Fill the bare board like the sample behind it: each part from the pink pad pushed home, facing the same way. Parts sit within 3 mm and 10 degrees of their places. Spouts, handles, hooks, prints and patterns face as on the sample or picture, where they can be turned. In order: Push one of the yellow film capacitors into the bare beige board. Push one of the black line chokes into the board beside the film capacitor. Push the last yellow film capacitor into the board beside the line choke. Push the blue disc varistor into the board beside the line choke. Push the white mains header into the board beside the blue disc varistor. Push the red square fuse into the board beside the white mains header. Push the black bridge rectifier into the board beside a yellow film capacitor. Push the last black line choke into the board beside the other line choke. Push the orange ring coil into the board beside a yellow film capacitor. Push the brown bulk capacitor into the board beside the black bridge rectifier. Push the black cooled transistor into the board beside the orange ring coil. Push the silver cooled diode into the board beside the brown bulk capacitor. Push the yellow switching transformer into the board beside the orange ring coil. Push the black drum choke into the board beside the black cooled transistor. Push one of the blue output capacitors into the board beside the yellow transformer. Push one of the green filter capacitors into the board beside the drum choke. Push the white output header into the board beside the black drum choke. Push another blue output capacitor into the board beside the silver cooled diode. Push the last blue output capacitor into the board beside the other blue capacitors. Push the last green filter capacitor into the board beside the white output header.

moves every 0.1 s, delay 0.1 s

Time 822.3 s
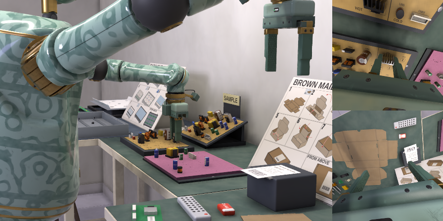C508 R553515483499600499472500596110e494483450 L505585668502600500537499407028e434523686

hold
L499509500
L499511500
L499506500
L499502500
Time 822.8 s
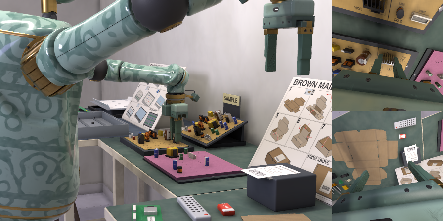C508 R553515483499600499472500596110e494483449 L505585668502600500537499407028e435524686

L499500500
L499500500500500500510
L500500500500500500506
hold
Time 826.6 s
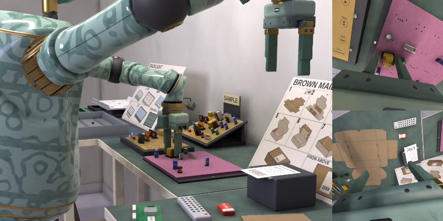C508 R553515484499600499472500596110e494483449 L501586622501600499553499415036e452524676

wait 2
L499498499
L500496499
L500493499
L500491499
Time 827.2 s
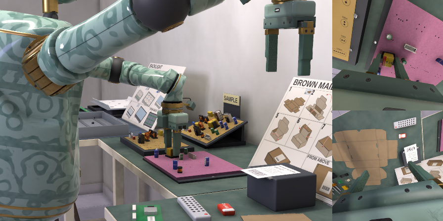C508 R553515484499600499472500596110e494483449 L501586622501600499553499415036e453524676

hold
hold
L500488499
L500485499
L500483499
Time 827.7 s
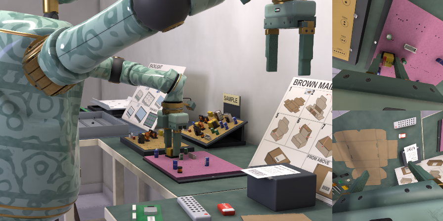C508 R554515484499600499472500596110e494483449 L501586622500600499553499415036e453524676

L500482499
L500481499
hold
hold
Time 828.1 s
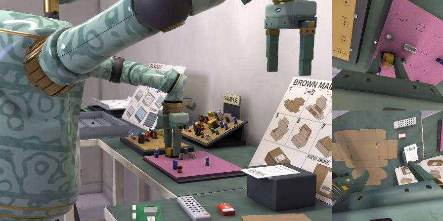C508 R554515484499600499472501596110e494483449 L501586622500600499553499415036e453523676

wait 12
L500483500
hold
hold
hold
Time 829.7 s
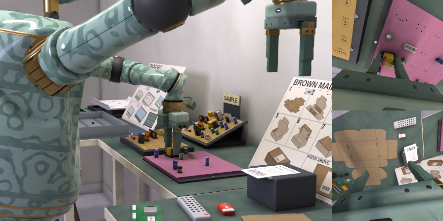C508 R554515484499600499472501596110e494483449 L501585622500600499553499415036e453523676

hold
L500483499
hold
hold
hold
hold
hold
hold
L500483500
hold
hold
hold
hold
L500483499
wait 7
L500483499
hold
hold
hold
hold
hold
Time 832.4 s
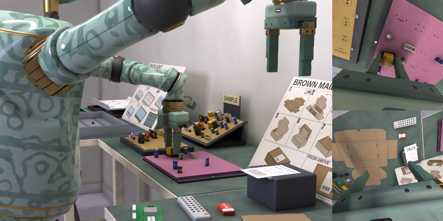C508 R554515484499600499472501596110e494483449 L501585622500600499553499415036e453523676

L500483499
hold
hold
hold
hold
L500482499
hold
hold
hold
hold
hold
hold
L500481499
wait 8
L500481499
hold
hold
hold
hold
hold
hold
hold
L500481499
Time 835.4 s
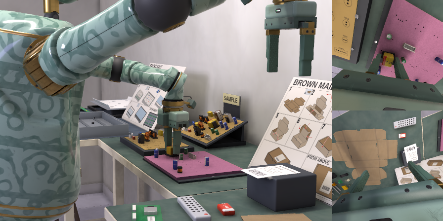C508 R554515484499600499472501596110e494483450 L502582622501600499553499415036e453520676

L496498501
hold
hold
hold
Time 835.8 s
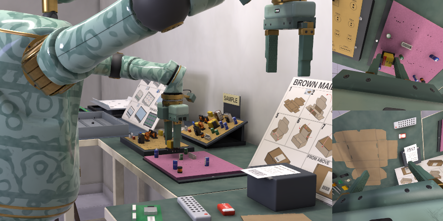C508 R553516484499600499472500596110e494483449 L501580622501600499553499415036e453520676

L499499499
hold
hold
hold
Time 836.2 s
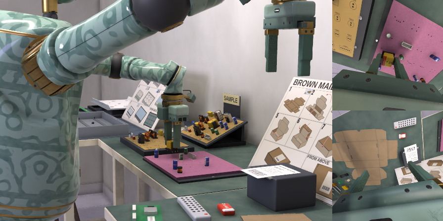C508 R553515484499600499472500596110e494483449 L501580622501600499553499415036e453520676

hold
hold
L498496506
L496493514499501500500
L493488527499503500500
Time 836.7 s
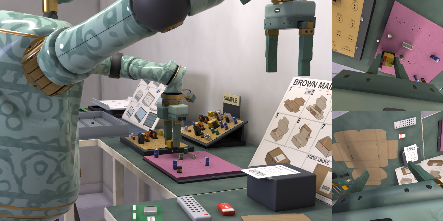C508 R553515483499600499472500596110e494483449 L501579623501600499553499415036e452520677

L490485539500504500500
L488486547500505500500
L487491552501506500500
L487501555501506500500
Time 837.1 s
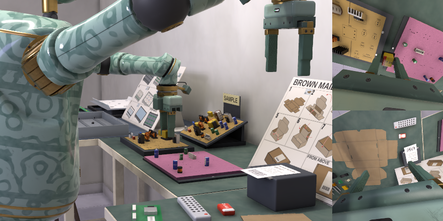C508 R553515484499600499472500596110e494483449 L496574643501600499546498411036e437517686

L487509554500505500500
L488514551500505500500
L489514545501504500500
L492510532501503500500
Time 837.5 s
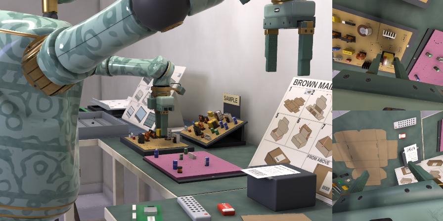C508 R553515484499600499472500596110e494483449 L491580665501600499540499408036e423519690

L496505519501502500500
L498502509
L499500502
hold
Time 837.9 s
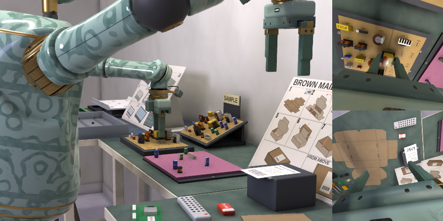C508 R553515484499600499472500596110e494483449 L490581670501600500538500407036e421520691

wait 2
L500501500499500500500
L500503499499500501500
L500504499499500501500
L500504500
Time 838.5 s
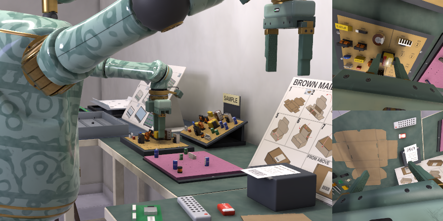C508 R553515484499600499472500596110e494483449 L491582670500600499538499408036e421520691

L499505500
L500507500
L500507500
L500509500
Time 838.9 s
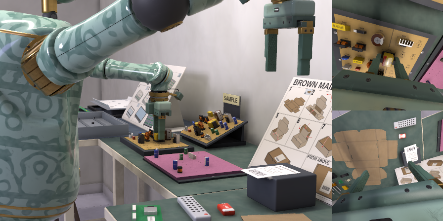C508 R553515483499600499472500596110e494483449 L490583670500600499538499407036e421521691

hold
hold
hold
L500508500
L500510500
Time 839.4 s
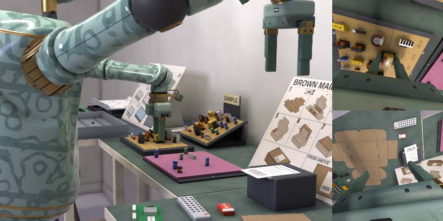C508 R553515483499600499472500596110e494483449 L490584670500600499538499407036e421521691

L500507500
L500502500
L500501500
L500500500500500500510
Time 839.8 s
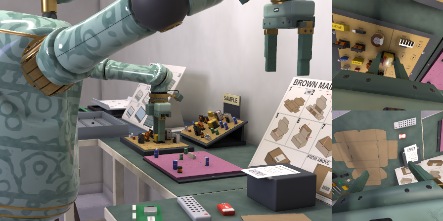C508 R553515483499600499472500596110e494483449 L490584670500600499538499407036e421521691

L500500500500500500506
hold
hold
hold
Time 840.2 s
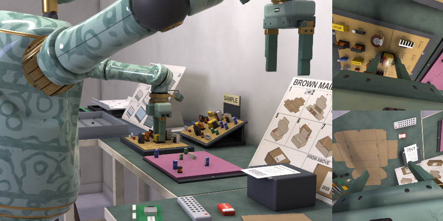C508 R553515483499600499472500596110e494483449 L491585670500600499538499407042e422521691

L500494500
L500488500
L500480500
L499477499
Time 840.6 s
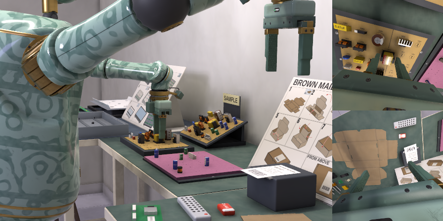C508 R553515484499600499472500596110e494483449 L491581670500600499538499407042e421520691

L500484493500499501500
L502492485499497501480
L504497472499493503500e516496497
L506499460498490504500e525496494
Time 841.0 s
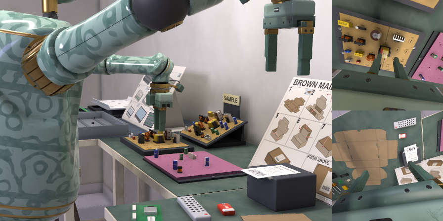C508 R553515484499600499472500596110e494483449 L491576666499600498541498409022e423518691

L507499451498488505500
L507499447498487505500
L507500446497487505500
L508500445496487504500
